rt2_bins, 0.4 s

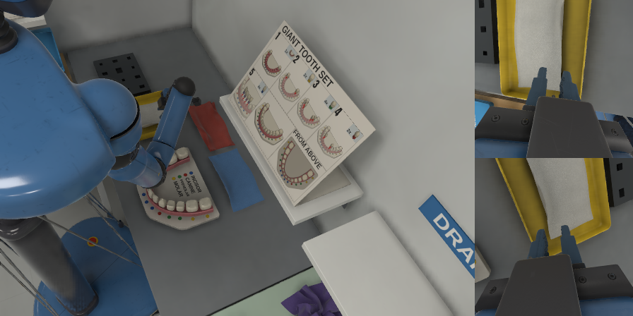R 500 66 97, -3 47 -88, 52 76 39, 24. L 349 152 98, 48 8 -87, -52 -77 -36, 23. Base. Camera -205 -684 1252, 51 28 -81, 61 -79 10

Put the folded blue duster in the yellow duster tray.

0 101 90 144 132 120 81 191 144 87 145 134 127 85 191 128 128 128
